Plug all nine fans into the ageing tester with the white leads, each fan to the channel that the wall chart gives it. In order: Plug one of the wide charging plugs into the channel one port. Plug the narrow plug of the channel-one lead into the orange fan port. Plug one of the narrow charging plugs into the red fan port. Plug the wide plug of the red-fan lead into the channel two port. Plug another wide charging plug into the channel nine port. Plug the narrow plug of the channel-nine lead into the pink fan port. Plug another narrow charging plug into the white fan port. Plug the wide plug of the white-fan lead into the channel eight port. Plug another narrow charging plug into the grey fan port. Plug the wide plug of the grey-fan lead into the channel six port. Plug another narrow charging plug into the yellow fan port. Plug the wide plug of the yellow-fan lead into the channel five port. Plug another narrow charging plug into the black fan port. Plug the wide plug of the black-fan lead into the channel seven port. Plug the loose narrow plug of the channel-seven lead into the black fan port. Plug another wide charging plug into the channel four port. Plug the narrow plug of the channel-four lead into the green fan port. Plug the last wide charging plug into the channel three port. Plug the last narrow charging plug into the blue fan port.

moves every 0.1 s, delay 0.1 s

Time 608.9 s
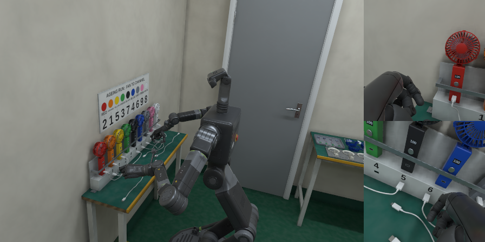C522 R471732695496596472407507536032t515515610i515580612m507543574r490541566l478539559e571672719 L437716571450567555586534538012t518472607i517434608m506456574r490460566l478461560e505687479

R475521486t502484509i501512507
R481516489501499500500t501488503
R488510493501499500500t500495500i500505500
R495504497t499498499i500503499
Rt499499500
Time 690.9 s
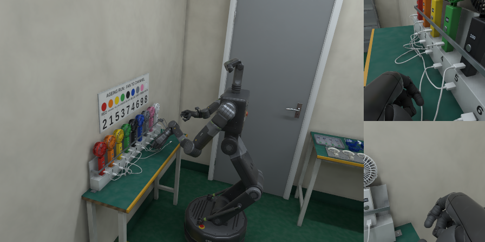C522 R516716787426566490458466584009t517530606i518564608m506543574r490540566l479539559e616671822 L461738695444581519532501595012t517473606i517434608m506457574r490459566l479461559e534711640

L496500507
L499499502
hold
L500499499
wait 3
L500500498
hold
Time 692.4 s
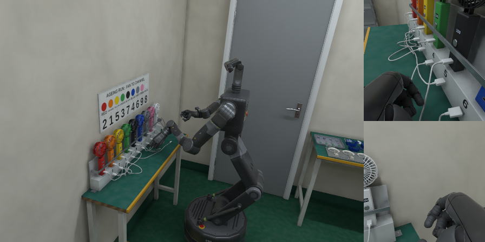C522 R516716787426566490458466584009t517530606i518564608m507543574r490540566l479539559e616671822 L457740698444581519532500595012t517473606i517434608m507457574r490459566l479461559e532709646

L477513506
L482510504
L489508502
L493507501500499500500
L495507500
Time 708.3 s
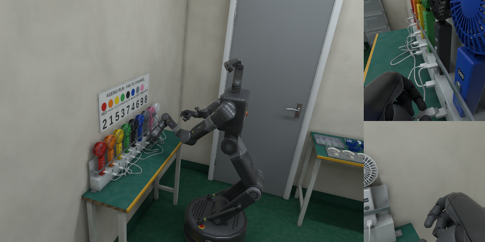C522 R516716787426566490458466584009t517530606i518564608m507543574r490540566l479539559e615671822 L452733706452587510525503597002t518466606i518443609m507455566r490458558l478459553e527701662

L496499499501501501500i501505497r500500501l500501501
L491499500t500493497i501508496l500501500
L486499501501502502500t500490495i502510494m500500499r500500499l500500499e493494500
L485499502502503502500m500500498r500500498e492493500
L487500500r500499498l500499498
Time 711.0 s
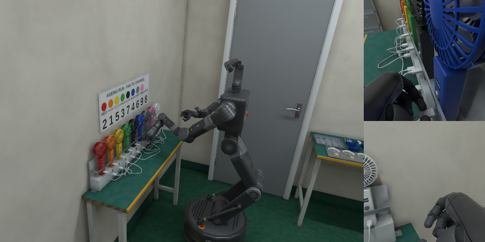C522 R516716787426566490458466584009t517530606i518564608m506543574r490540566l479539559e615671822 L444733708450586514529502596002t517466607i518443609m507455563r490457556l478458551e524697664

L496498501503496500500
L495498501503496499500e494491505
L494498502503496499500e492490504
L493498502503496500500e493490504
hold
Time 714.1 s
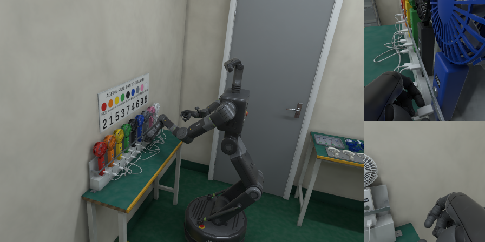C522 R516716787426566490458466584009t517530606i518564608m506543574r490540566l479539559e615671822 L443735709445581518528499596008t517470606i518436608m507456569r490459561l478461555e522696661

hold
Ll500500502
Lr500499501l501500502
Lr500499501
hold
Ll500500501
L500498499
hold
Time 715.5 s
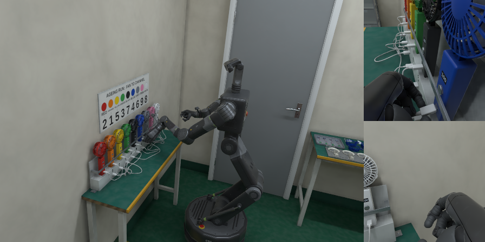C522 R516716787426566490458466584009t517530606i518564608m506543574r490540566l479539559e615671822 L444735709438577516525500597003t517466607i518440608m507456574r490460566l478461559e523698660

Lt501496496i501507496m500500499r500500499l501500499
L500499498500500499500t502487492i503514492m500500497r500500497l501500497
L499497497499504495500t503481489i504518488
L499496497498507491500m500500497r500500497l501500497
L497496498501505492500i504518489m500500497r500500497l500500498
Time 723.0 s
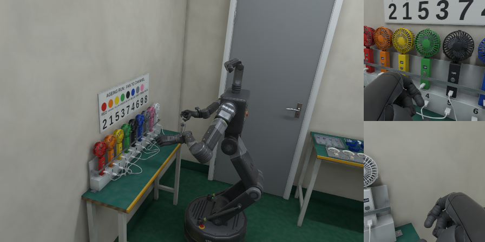C522 R516716786426566490458466584009t517530606i518564608m506543574r490540566l479539559e615671822 L477716669447567553584534541009t518470607i518435608m506457574r490460566l479461559e542682579

hold
hold
hold
hold
hold
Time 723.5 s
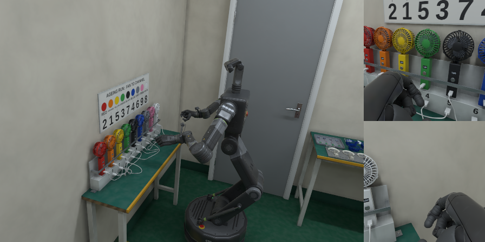C522 R516716786426566490458466584009t517530606i518564608m506543574r490540566l479539559e615671822 L477716669447567553584534541009t518470607i518435608m506457574r490460566l479461559e542682579

done
